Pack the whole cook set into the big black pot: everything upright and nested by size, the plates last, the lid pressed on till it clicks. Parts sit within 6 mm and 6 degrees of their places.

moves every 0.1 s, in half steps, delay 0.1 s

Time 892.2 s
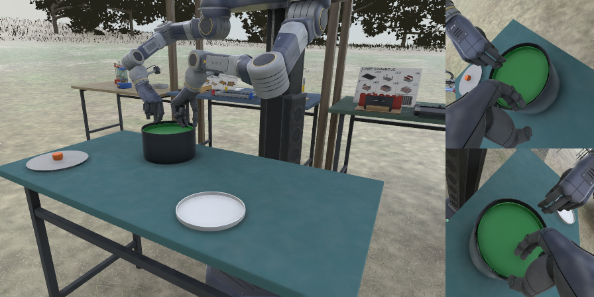C519 R431570547486598511578518440035t515522625i523572625m506572625r490540566l479539560e435488623 L471567516513599490578483440035t515478624i524428626m506428626r490460566l479461560e533517443

R546496403e454510421 L543492396
R546496403498504499500e458512412 L542494398501504498500
R546498403e462508409 L541496400501504498500
R546498403499504502500 L540496397
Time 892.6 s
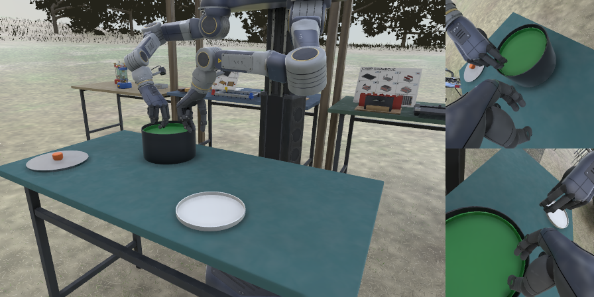C519 R441569526487598511577518438035t515522625i523572625m506572625r490540566l479539560e424489606 L480565493513599490577483438035t515478624i524428626m506428626r490460566l479461560e554514434

R546498403 L540498397498504499500
R546498403500504500500e484510395 L542500395
R545500405e492510398 L540500397500504500500
R545500405497502501500e500506396 L540502397500504500500
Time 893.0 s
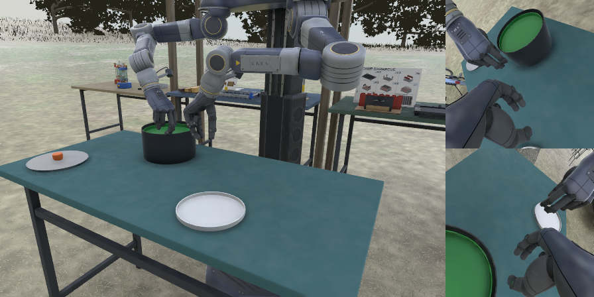C519 R450569504487598512575518436035t515522625i523572625m506572625r490540566l479539560e419491584 L489565471513599489575483436035t515478624i524428626m506428626r490460566l479461560e573511432

R545502405497504501500e508508399 L540504397
R543506404e517514400 L539508399498504499500
R545510405500504500500e526516397 L541514400
R544516406e534516400 L540520401500504500500
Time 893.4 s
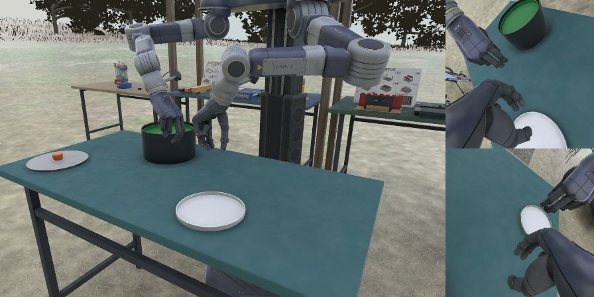C519 R460570482487598512573518434035t515522625i523572625m506572625r490540566l479539560e420493561 L498566448513599489574483434035t515478624i524428626m506428626r490460566l479461560e585509433

R543520408497502501500e540520409 L537526402
R543528411497504501500e548526414 L537538406498504499500
R540538416e557532415 L535550413497504501500
R534554424497502501500e562540426 L529566428497504501500
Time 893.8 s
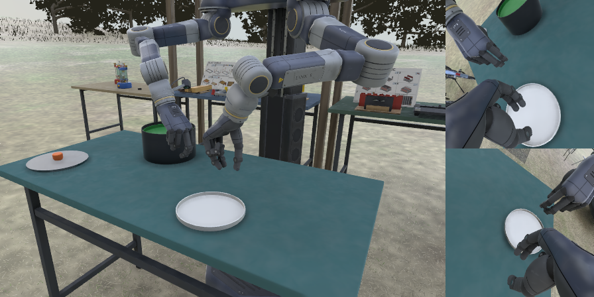C519 R469575461487598513572518433035t515522625i523572625m506572625r490540566l479539560e429497540 L506573426513599489572483433035t515478624i524428626m506428626r490460566l479461560e588510435

R527566439497504501500e563546439 L522576442
R516564465e549542463 L512570467498502499500
R506552487 L505556489
R500530500 L502530501498502499500
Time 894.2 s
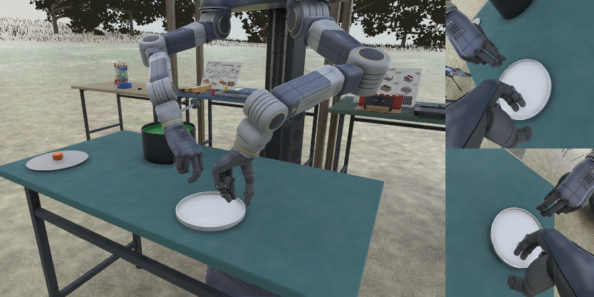C519 R476588448487598513570518431035t515522625i523572626m506572625r490540566l479539560e442506527 L511588412512599488571483431035t515478624i524428626m506428626r490460566l479461560e584515436

hold
hold
hold
hold
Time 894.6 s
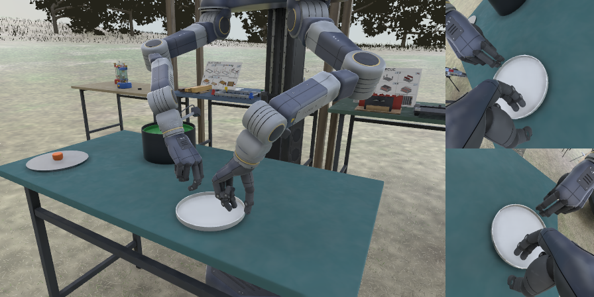C519 R476592447487598512570518431035t515522625i523572626m506572625r490540566l479539560e444508527 L511592412513598488570482431035t515478624i524428626m506428626r490460566l479461560e583517436

R499498502
hold
L498496503
hold
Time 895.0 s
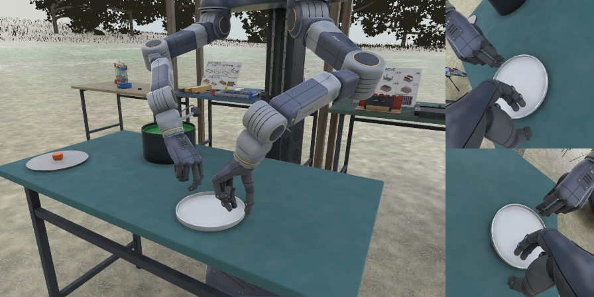C519 R475592447487598512570518431035t515522625i523572625m506572625r490540566l479539560e444508527 L511592412513598488570482431035t515478624i524428626m506428626r490460566l479461560e583517436

hold
hold
R502518504500502500500 L499518504499500502500
R501536506 L499538504
R501544506 L499544504
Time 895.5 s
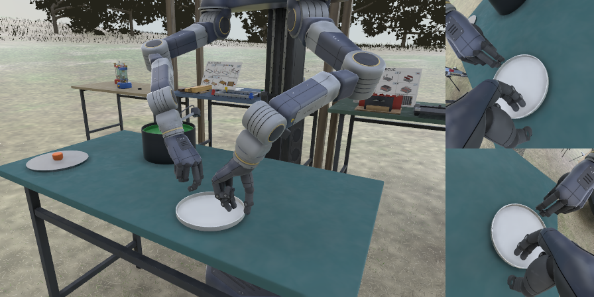C519 R475593447487598512570518430035t515522625i523572625m506572625r490540566l479539560e444509526 L511593412512598487570483431035t515478624i524428626m506428626r490460566l479461560e583517437

R499540504 L501540503
R493526510 L507524497
R487508515 L514506490
R482508519500500500500 L517508485500500500500
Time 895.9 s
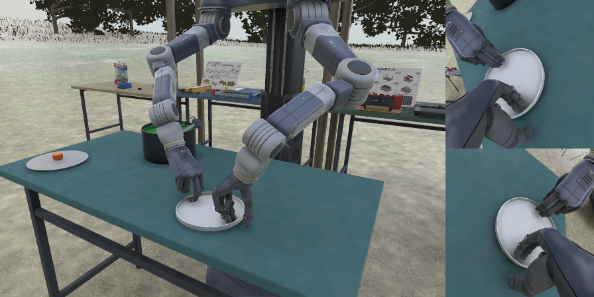C519 R475601448488599512570517430035t515522625i523572625m506572625r490540566l479539560e447514527 L511601412512599488570483431035t515478624i524428625m506428625r490460566l479461560e580521438

R482506519i501500500e489498509 L517506485e499496494
R484492516 L515490488e506486492
R488470514 L511468495
R486438524503498502500i500493500m500494499 L501438513i500506499m500506498
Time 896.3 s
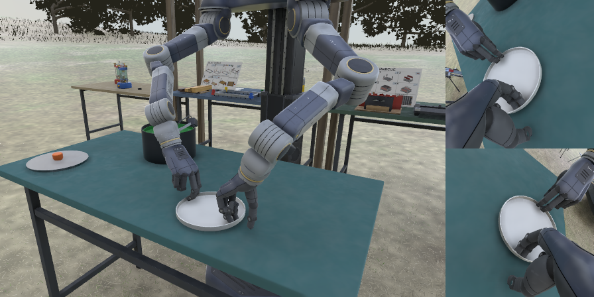C519 R473600450489599511570516430041t515521625i524577626m507577626r490540566l479539560e444514529 L513601410511599489570485430040t515478624i524423626m506423626r490460566l479461560e581520438

R477420545i499492500m500492499 L495420535497498498500i499508499m500508498
R467422567502498501500i499490499e437450554 L487420559497496498500i499509499m500509498e532472495
R460434581502496501500i499489498m499490498e438452567 L480432573498496499500i499509499m500510498e524476497
R456448591i499488498e445462578 L474446581499496497500i499510499e514484497
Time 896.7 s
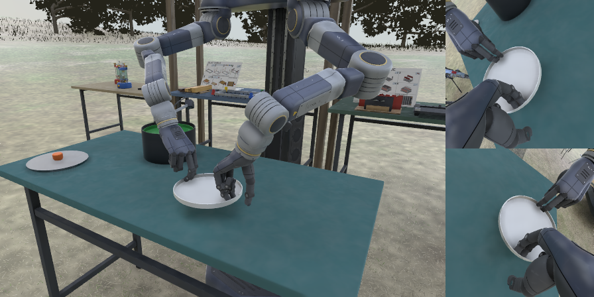C519 R470586457488599511571516431041t515521625i524578626m507577627r490540566l479539560e433505537 L511586418511599488571484431040t515478624i524423626m506423626r490460566l479461560e588515437

R454460594502498501500i499488498m499489497e452470586 L472456585499496497500i499511498m500511497e505490496
R451468597503498502500i499488498m499489497e460474591 L472464588498496499500i499512498m500512497e498494496
R451472602503496502500i499487498m499489497e467476596 L473470590498496499500i499512498m499512497e491496496
R448476605i499487498m499488497e475478599 L473474593498496499500i499512498m499513497e481498492
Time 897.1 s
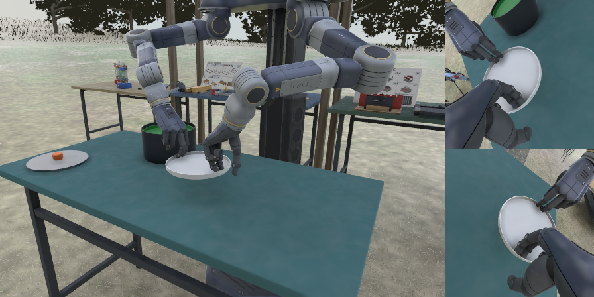C519 R462576475489599511572516433039t515521625i524576626m506575626r490540566l479539560e423498555 L503576437511599489572484433039t515478624i524424626m507424626r490460566l479461560e589513436

R448482605503498502500i499486497e482482601 L472478595499496497500i499513498e471500490
R448484605503496502500m500488496e491484603 L472482592499496497500i499513497m499514496e462502489
R447486607i498486497m500487496e498482603 L470486591497496498500i499514497e453504490
R447490607503498502500i498486497e506484603 L472488592497496498500e447506493
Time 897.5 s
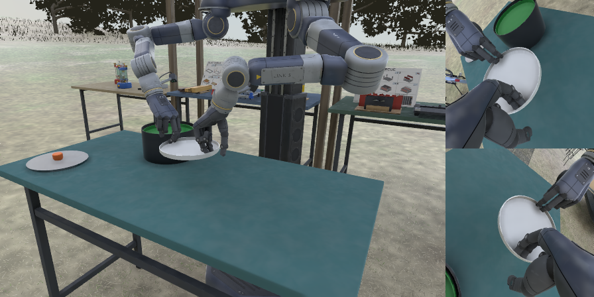C519 R453571495488599510574515434038t515521625i524574626m506574626r490540566l479539560e419494576 L495571458512599490574484434038t515478624i524425626m506425626r490460566l479461560e583513435

R447492607505498503500i498485496e514484601 L472490592i498514497m500514496e438508495
R447494607505496503500m499487496e521484598 L473494593498496499500e431510499
R446494608e528482598 L473494593i498515497m500515495
R448496610503498502500i499485497m499487496e536486594 L473496593498496496500
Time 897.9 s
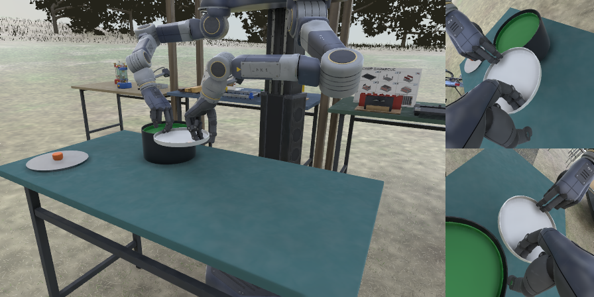C519 R444569516488599510576515436037t515521625i523573625m506573625r490540566l479539560e422491598 L487569480511599490575485436038t515478624i524426625m507426626r490460566l479461560e569516434

R446496608503496502500e541486590 L472496592498496496500
R446498608i499484497e542486577 L472498592497496498500i499516497m499515495
R447498607504498505500m500486496e546486572 L475500591498496499500m499515495
R448498605504498505500e547488566 L475500591498496499500m499516495
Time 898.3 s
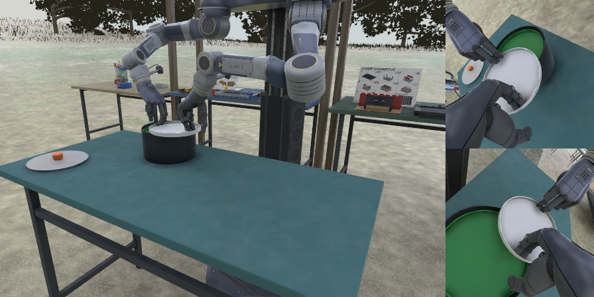C519 R435568536489599509577515438037t515521625i524573625m506573625r490540566l479539560e430489617 L478568502512599490577484438037t515478624i524427625m507427625r490460566l479461560e549519437

R448498602e544486553 L478500586i498516496
R455500585505498503500i499483496e534488540 L483502568497498498500
R465500566m499486496e524492526 L492502548
R476500539i498483496e511490512 L503502521498498499500
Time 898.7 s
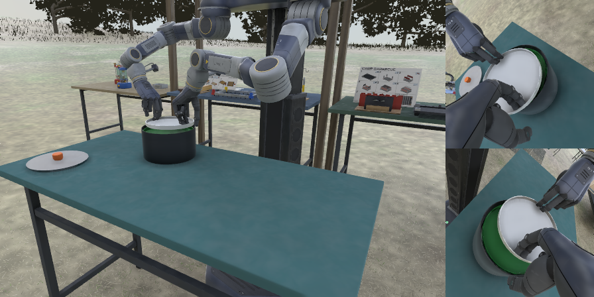C519 R427568555488599509578515440037t515521625i524573626m507573625r490540566l479539560e439487629 L471567521512599490578484439036t515478624i524427626m507427625r490460566l479461560e530520447

R484500520 L510502499
R488500514 L513504492i499516496
Ri498482496
Rm499486496
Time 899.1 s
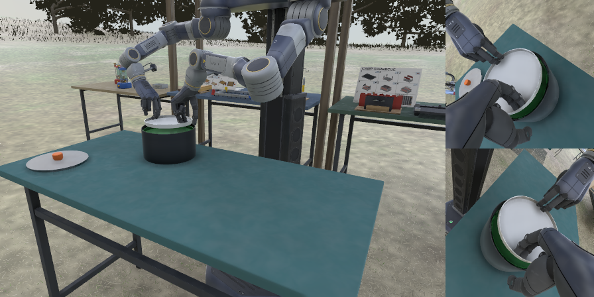C519 R426568558488599509579515440037t515521625i524573626m507573625r490540566l479539560e441487630 L470567525512599491579485440036t515478624i524428625m507428625r490460566l479461560e527521449

R486504514 L512506493
R486518514i498482495m499486496 L512520493i498516496m499516495
R486532514 L513534492
R488538514 L513542492498500496500
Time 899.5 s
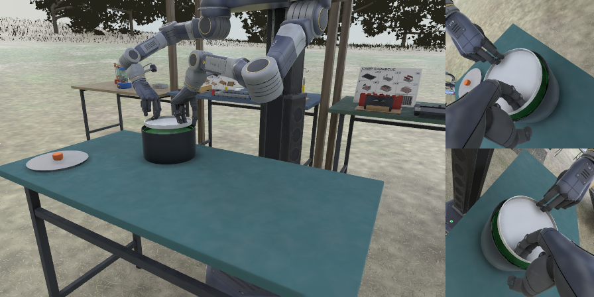C519 R426569558488599509579515440036t515521625i524573626m506572625r490540566l479539560e441488630 L469569525511599491579485440036t515478624i524428625m507428625r490460566l479461560e528521449

R487538513 L513542492
R487532513 L513534492
R489522512 L512526493
R497508508e497496498 L504512498
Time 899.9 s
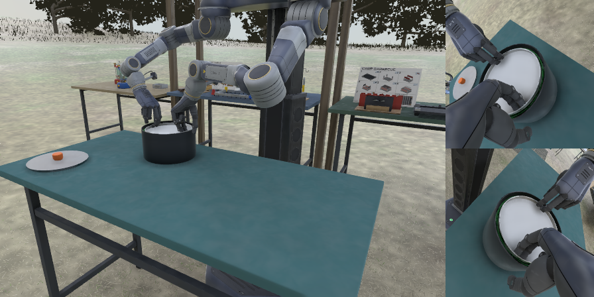C519 R426577558489599510579515440035t515521625i524572625m506572625r490540566l479539560e440493629 L469576525512599491579485440035t515478624i524428625m506428625r490460566l479461560e530525451

R503504502m499488496e495492497 L498504503
R507502497 L493502507m499513496
R507500497i499489497m500494497 L493500507m499509497
R506498499501500503500i499493499m500497499 L498498503i499506499m500505498
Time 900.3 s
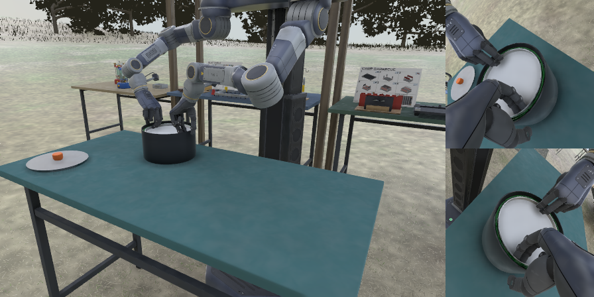C519 R427578557488599510578516440027t515521625i523563623m505564623r490540566l479539560e440492628 L467578527513599490578484440027t515478624i523436624m506436623r490460566l479461560e527525453

Ri500497500m500501501 Li500501500m500501499
Ri500501500m500504501 Li500498501m500498500
Ri500502500m501508502 L504498498i500496501m500496501
Ri500504500m501509502 Li500495501m500495501
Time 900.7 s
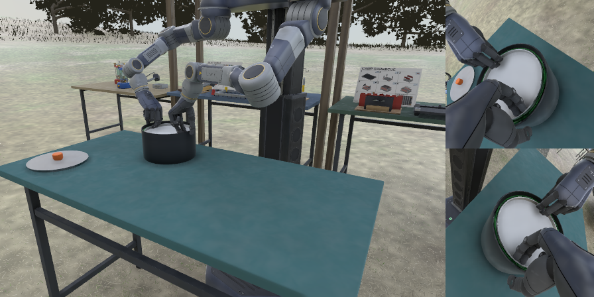C519 R428578557487599510578517440026t515522625i523561624m505563623r490540566l479539560e440492628 L467578527513599490578483440025t515478624i523438624m505438623r490460566l479461560e526525453

Ri500505501 Li501494501m501493502
Ri501507502m500505502 Li501493501m501493502
R504496501t500496500i501511502m500509502 L503496499t500503500i501490501m501492502
R504490501t500487500i501522501m500519501 L503488499i501490501
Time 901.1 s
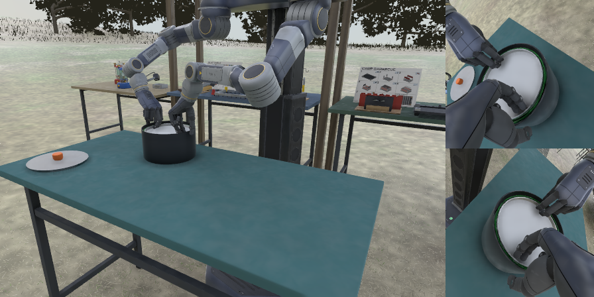C519 R428578557486599510578517440031t515522625i523566624m506569624r490540566l479539560e440492629 L467577527513599490578483440031t515478624i523433624m506431625r490460566l479461560e526525453

R503478499t500486500i501524500m500522500 L503478499t500502500i501492501
R503464499i500516499m500514499 L504464501i500498500m500499500
R497462493500502500500i500503500m500502500 L510460492i500501500
R481472478500508500500i500496500m500496500e484488484 L522470474i500502500e515484474
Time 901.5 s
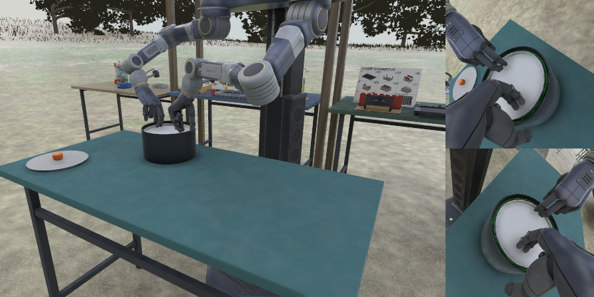C519 R428573557487599510578517440067t515509625i524590625m506591625r490540566l479539560e440490629 L467573527513599490578483440041t515481624i524423626m507426626r490460566l479461560e525523453

R464484461498516499500e473496472 L538484451i500502500
R448492445496526499500e470506465 L551492428
R440494438496534499500m500499500 L561494416
R440494438496536499500 L565494414
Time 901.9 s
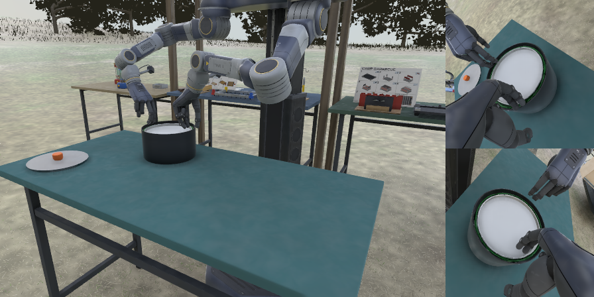C519 R420569549488599510570515431065t515507625i524587625m506587625r490540566l479539560e436489624 L474568517513599490578483440040t515481624i524425626m507426626r490460566l479461560e535521445

R439496440494536498500e474514460 L567496415
R438498441494534498500e473512458 L567498415e609480467
R439498440494534501500e475512454 L565498414e609472474
R440500438494536501500e476510453 L564498413e609470484
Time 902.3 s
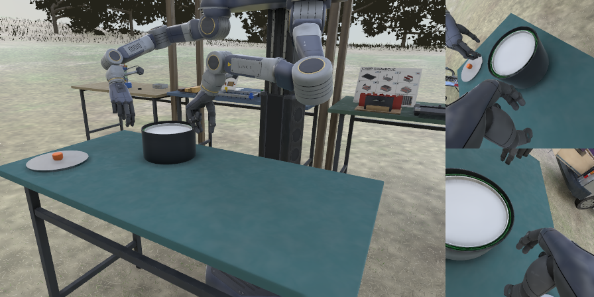C519 R406569536493599509550512414065t515507625i524586625m506587625r490540566l479539560e430492616 L488568498513599490578484440040t515481624i524426625m507426626r490460566l479461560e559519436

R440502438496536499500e476510450 L564498413e610468494
R439504440496536499500e478512447 L563500414
R439508440493536500500e481514446 L559500424
R441514441493534500500e483516443 L546500439
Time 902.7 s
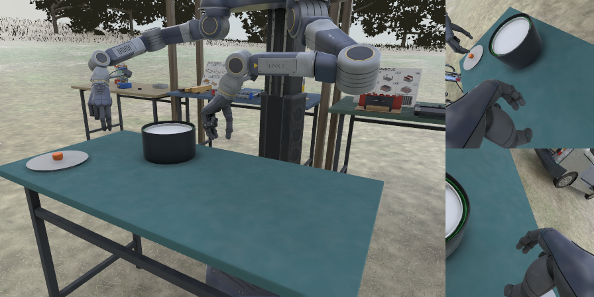C519 R392569522496600508524508403065t515507625i524586625m506587625r490540566l479539560e424494605 L501567479513599490578484440040t515481624i524426625m507426626r490460566l479461560e584513434

R441524444494534501500e485520439 L532500459
R444536448496536499500e489526437 L515498481
R450548452496536499500
R461560462494536501500
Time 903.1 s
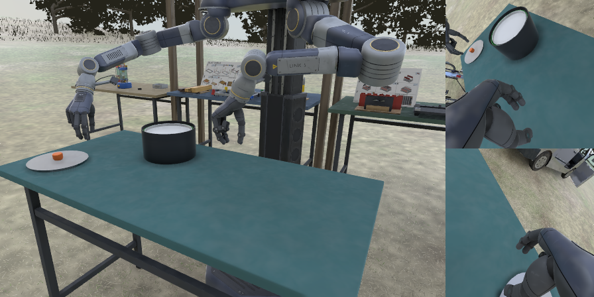C519 R379575509499600504498504400065t515507625i524586625m506587625r490540566l479539560e421499592 L508567470513599490578484440040t515481624i524426625m507426626r490460566l479461560e595509437

R472566474494532501500 L502500501
R486560488494526501500
R497544498497520501500
R502522501
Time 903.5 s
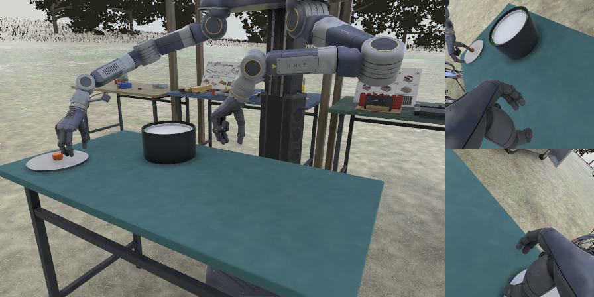C519 R372588503501600500474501403065t515507625i524586625m506587625r490540566l479539560e423508583 L508567470513599490578483440040t515481624i524426625m507426626r490460566l479461560e595509437

hold
hold
R502498501
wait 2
L504500501
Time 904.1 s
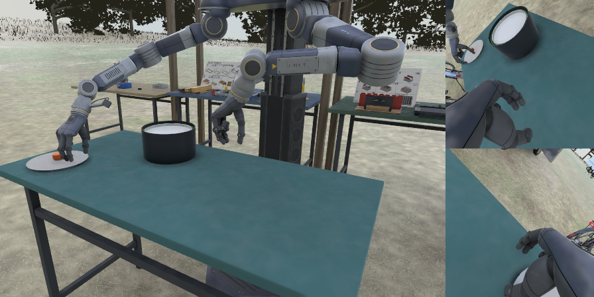C519 R372591503501600500470500405065t515507625i524586625m506587625r490540566l479539560e423509582 L508567470513599490578483440040t515481624i524426625m507426626r490460566l479461560e595509437

hold
L502500501
hold
L502500501
B500498501
B498491504
